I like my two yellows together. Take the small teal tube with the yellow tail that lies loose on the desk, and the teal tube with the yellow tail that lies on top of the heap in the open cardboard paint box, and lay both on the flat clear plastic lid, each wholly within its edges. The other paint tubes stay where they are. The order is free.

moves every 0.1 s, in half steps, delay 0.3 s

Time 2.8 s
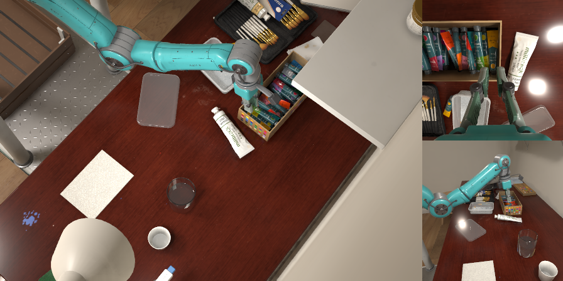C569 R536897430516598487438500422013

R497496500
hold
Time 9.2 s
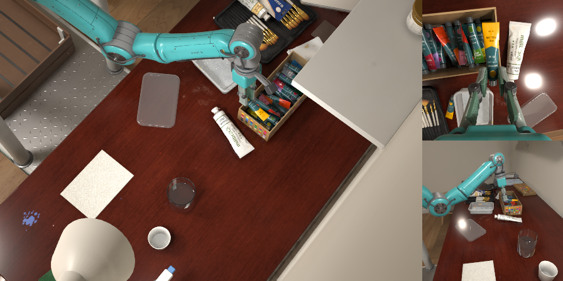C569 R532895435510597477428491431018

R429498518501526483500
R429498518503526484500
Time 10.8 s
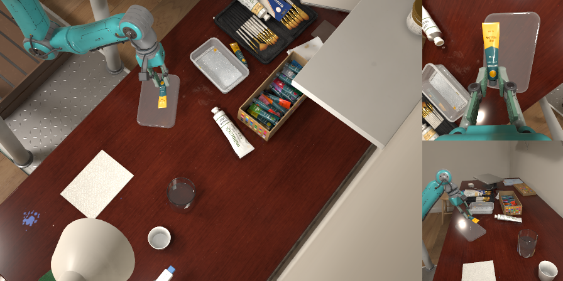C569 R469905452525593473404526502018

R486536504504500511500
R496526502505500509510
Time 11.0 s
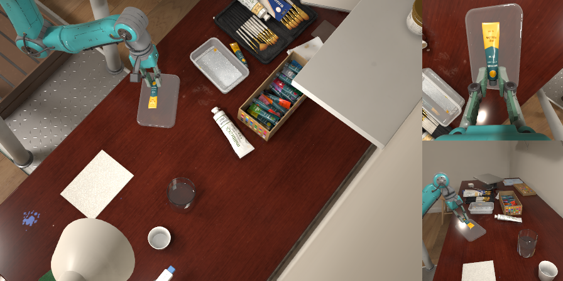C569 R464910453520595475403523508017

R499512502
hold
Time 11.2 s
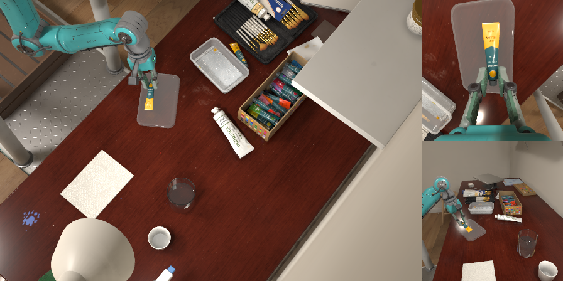C569 R461915454516596476402519509017

hold
hold
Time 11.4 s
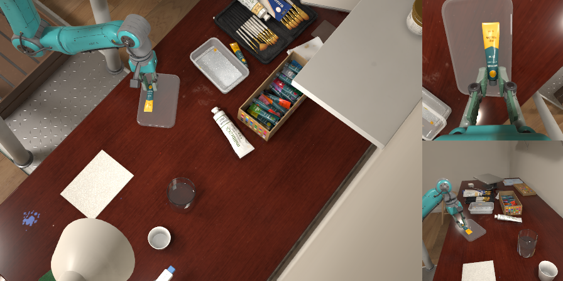C569 R461918454513597478402516510017

hold
hold
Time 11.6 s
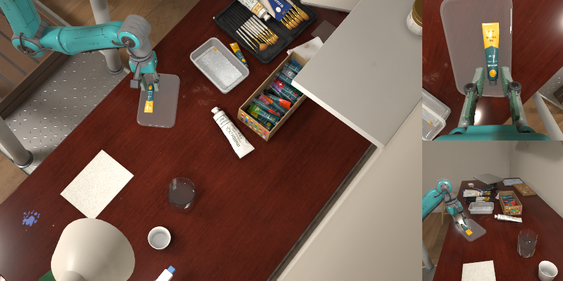C569 R461918454513597478402516509028

R497480500497500495500
R502458501496500489500
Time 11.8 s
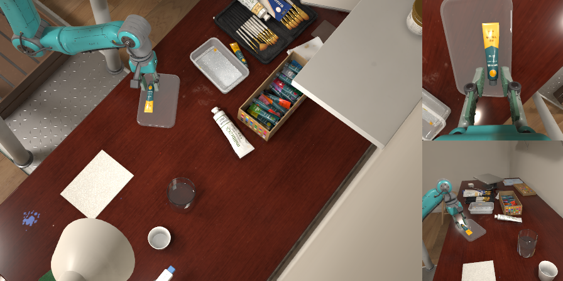C569 R461918454513597478402516509028

R520448511494496485500
R542448521494492485500
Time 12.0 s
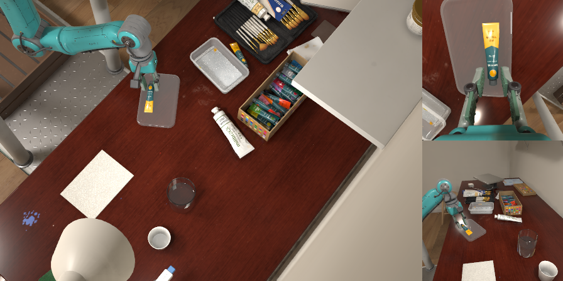C569 R461917454514596478402516509028

R563466533496486492500
R579488543498482499500
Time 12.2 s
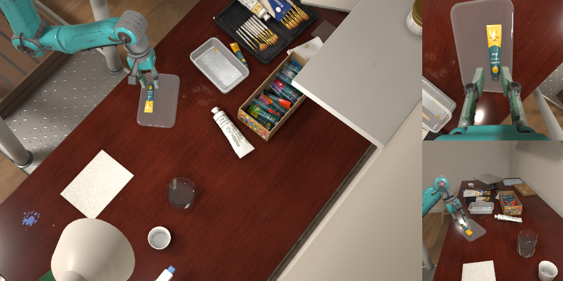C569 R462912454519595476403521509028

R588498547500480503500
R589500548502480504500
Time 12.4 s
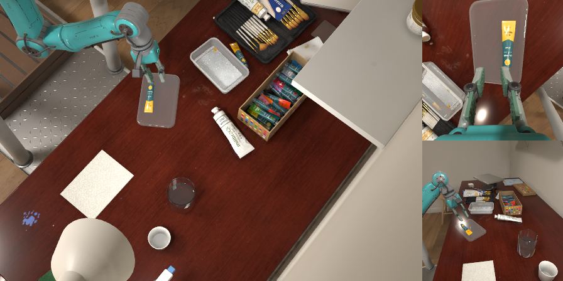C569 R468907457524594475404526504028

R588500547503480505500
R588498547503478505500
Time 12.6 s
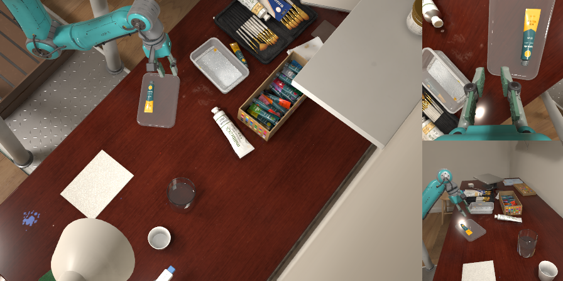C569 R477906462526594476403526497028

R588498547501478506500
R586500546501480506500
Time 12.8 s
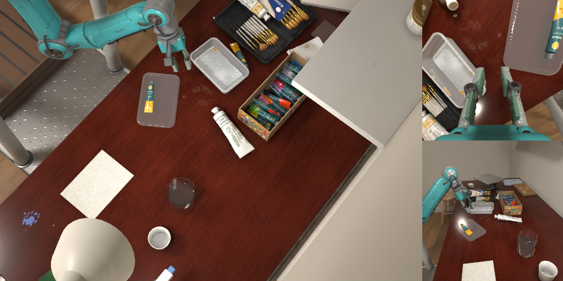C569 R488907467525594478403524490028

R588500547502480507500
R586498546502480510500
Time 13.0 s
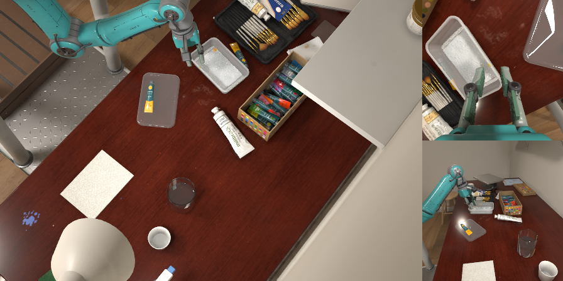C569 R498907472524595481404521482028

R582498545502480510500
R574500542501482511500
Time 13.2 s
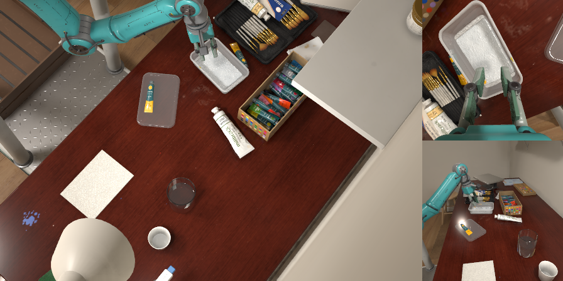C569 R507907478523596482405518475028

R557500531501486511500
R538498520502490507500
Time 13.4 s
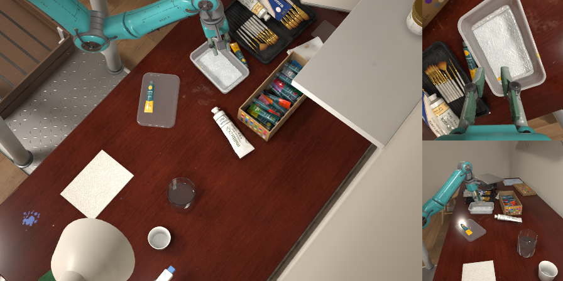C569 R517907483520597485406514468028

R517498511502494504500
hold
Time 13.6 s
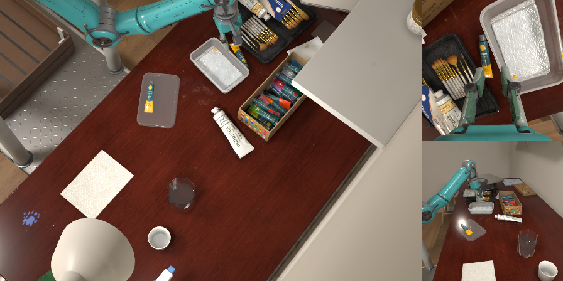C569 R525907487516598486408510462028

R498496499
hold
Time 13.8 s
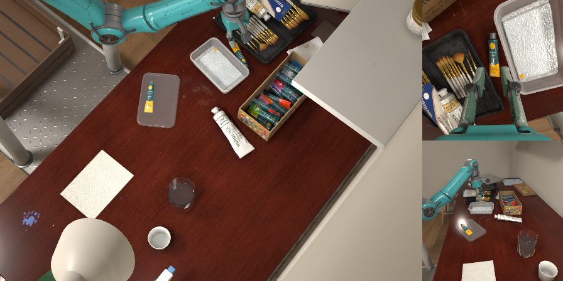C569 R529907489514598487409508460028

hold
R497498500
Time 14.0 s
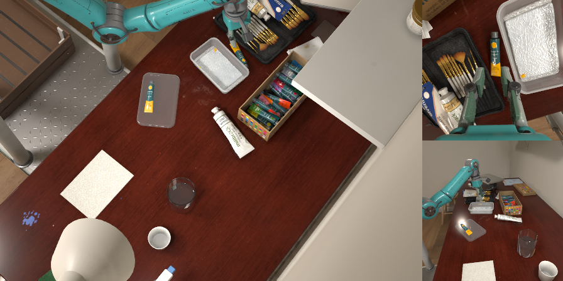C569 R529907489514598487409507459028

R501502496502500501500
R508510486503500505500
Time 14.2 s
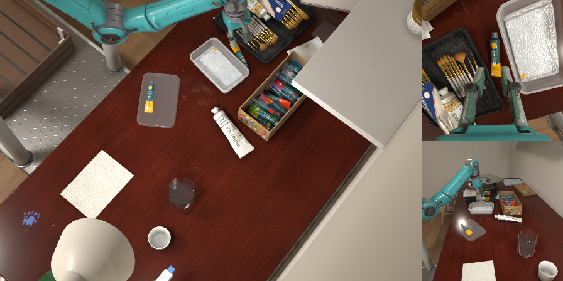C569 R529907489514598487409507459028

R512518482502502510500
R509526482502502514500
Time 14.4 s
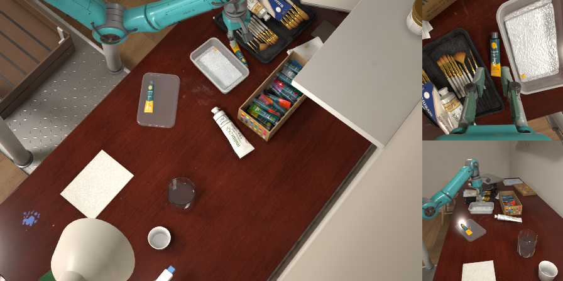C569 R529907489514598488409507459028

R503532487500500516500
R496540492502500514500
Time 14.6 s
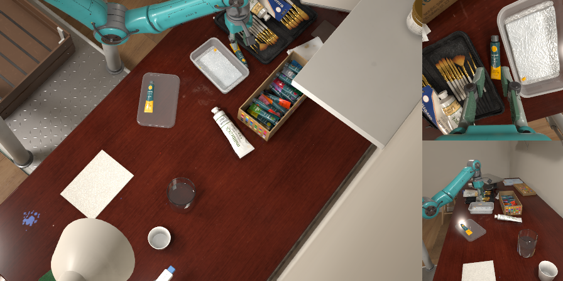C569 R530909487511599489409505459028

R495538496501500511500
R495528496500500510500
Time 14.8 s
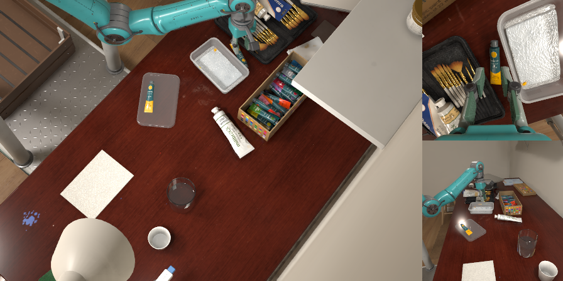C569 R532913485505599489408500460028

R497516497499500507500
hold
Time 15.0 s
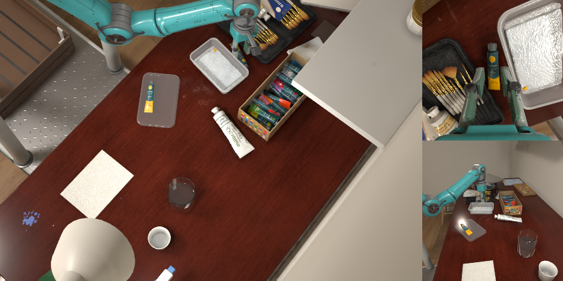C569 R531918484499599490409495460028

hold
R497496500500500500484
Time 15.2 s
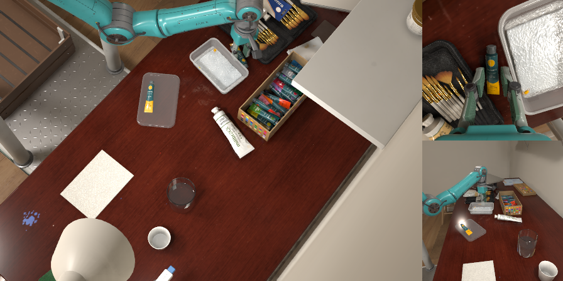C569 R531921484496599489409492460028

hold
hold
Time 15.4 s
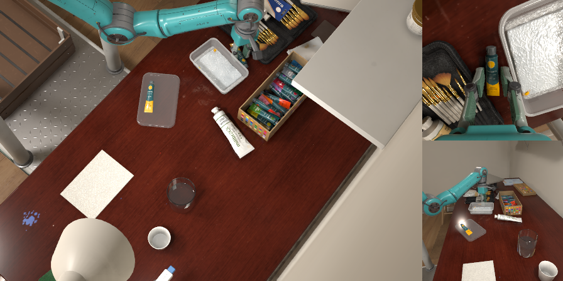C569 R531921484495599489409491460028

hold
hold
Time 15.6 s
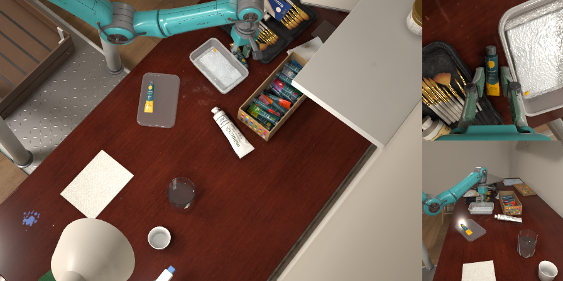C569 R531921484495599489409491460028

hold
R497498500500498500500
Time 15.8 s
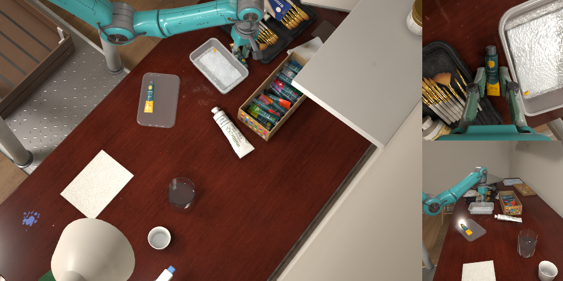C569 R531921484495599489409491460022

R499494502500488500500
R499488502501480498500
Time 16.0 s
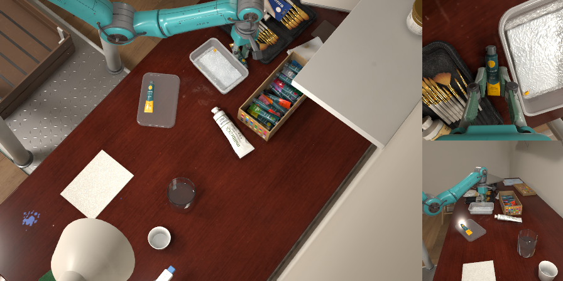C569 R531921484495599489409491460021

R500474503501484493500
R502464501500492487500
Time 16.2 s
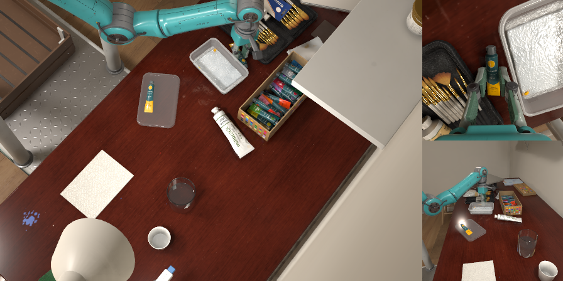C569 R531921484495599489410491458021

R502452501500496484500
R500442503500498484500
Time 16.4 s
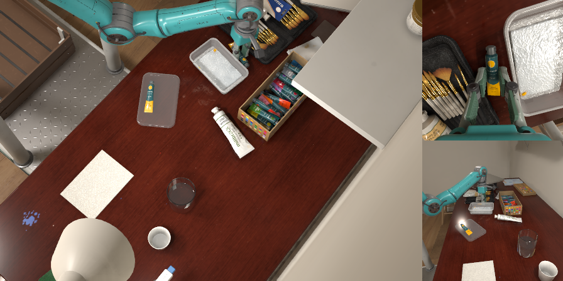C569 R531919484497599489413492451021

R500450503498500486500
R499466502499500492500
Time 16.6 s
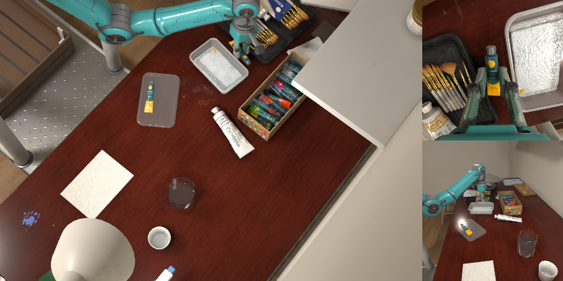C569 R531915485502599489414497449021

R497482500
R498492499500500497500
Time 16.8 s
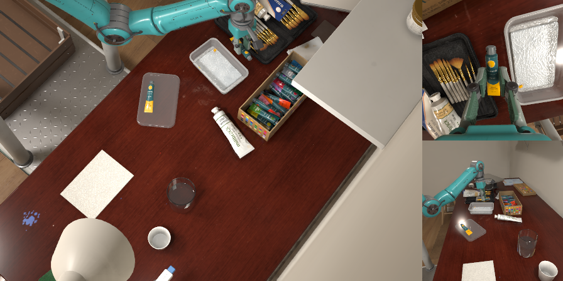C569 R532909485509599489414502449021

hold
hold
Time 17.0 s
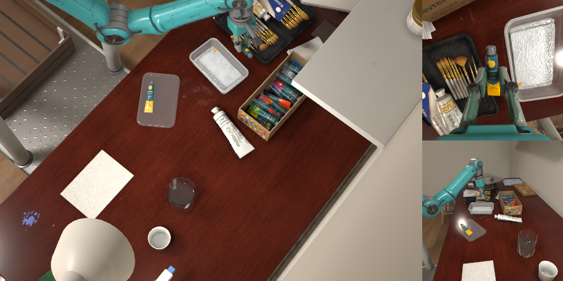C569 R532906485511599489414504449021

R482498491501506496500
R463498476503512490500
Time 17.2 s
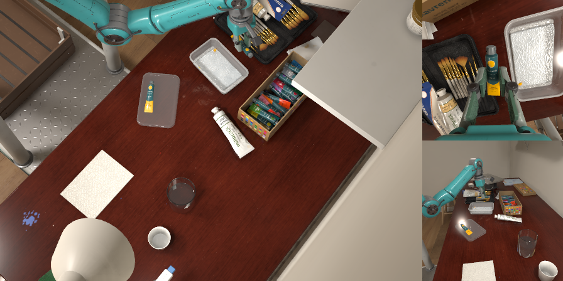C569 R532906485512599489414505449021

R443498462506516487500
R428498450507522488500
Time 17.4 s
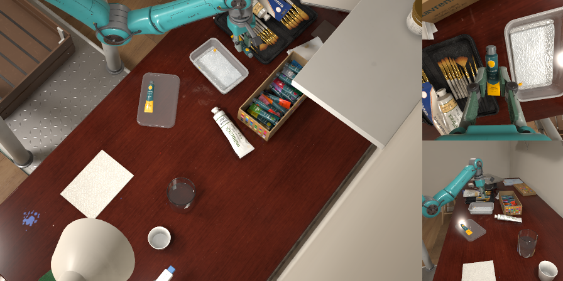C569 R531906485512599489414505449021

R417498444509526489500
R415498442508526491500
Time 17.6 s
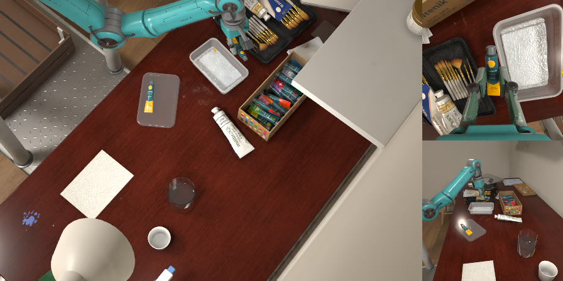C569 R526906481517598490412510454021

R414498441508526491500
R414498441508526491500
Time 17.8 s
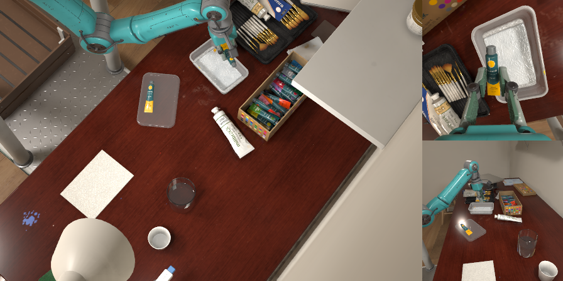C569 R518906475521597491409516463021

R415500440508526491500
R415504440506524492500
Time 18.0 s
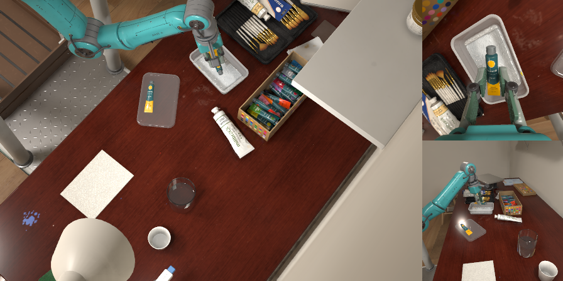C569 R509906469524597492406521472021

R414504441507524495500
R415506442508524499500
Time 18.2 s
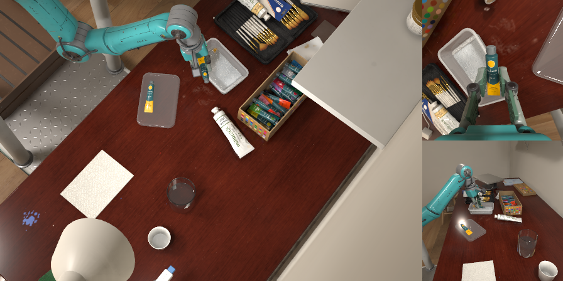C569 R499906462527596493405525482021

R422512447509522502500
R432520453507520501500
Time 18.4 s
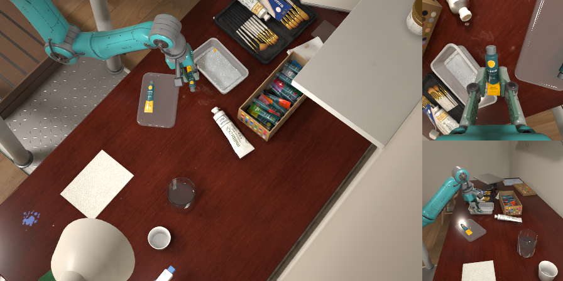C569 R490907456529595493405529492021

R454534468506512505500
R474542484504504511500
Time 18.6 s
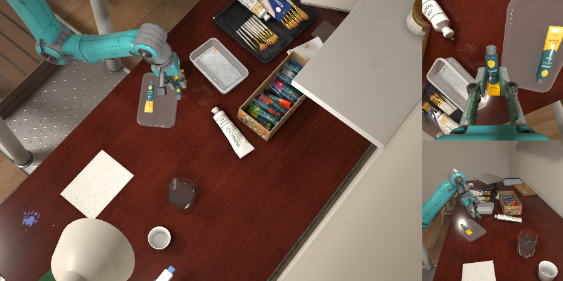C569 R481908449529595494404529502021

R488536496503500512500
R494526498502500510511
